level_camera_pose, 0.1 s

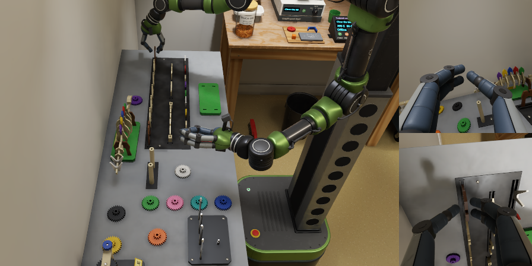R -162 1002 1507, 9 100 1, 100 -9 4, 18, tips 0 -19 145, 12 16 147, -12 16 147. L -4 817 786, -99 -12 2, -2 34 94, 3, tips 0 11 146, 12 -10 147, -12 -10 147. Base. Camera 1945, 4 72 70, 100 -5 0
R459750627509600501600491504018t500500500i500500500m500500500 L499704447401488502498534594003t500500500i500500500m500500500 B500500500

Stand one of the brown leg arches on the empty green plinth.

R460752627509600501600491504010t500504500i500495500m500495500
